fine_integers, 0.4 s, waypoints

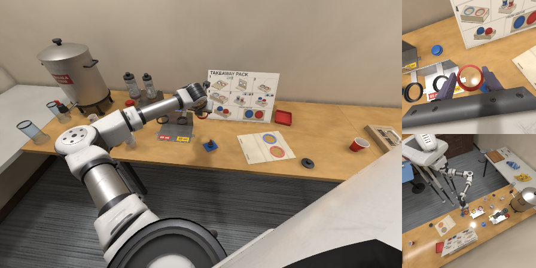R 776 -310 208, 47 -36 -81, -61 -79 0, 59. Base. Camera 241 -35 706, 60 -30 -74, -45 -89 0
77631,-31032,20789,26585,-9062,8709,5900,0,0,0

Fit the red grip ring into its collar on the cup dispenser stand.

77609,-31067,20796,26588,-9070,8712,5600,5369,6861,-201
